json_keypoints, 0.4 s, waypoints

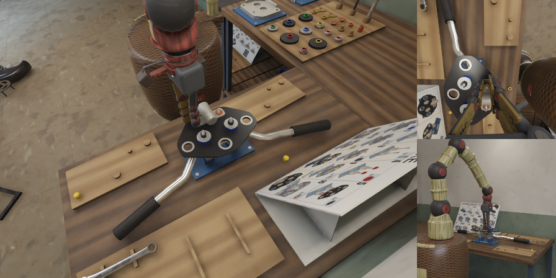R 439 -99 990, 0 0 -100, -100 -10 0, 13. Camera 807 -197 1422, -54 20 -82, 43 90 -7
{"arm": {"points": [439.0, -98.9, 1109.7, 455.2, -97.3, 989.6, 422.4, -100.5, 989.7]}}

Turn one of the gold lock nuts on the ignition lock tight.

{"arm": {"points": [437.7, -98.5, 1110.2, 451.2, -100.9, 990.2, 423.5, -96.0, 990.3]}}
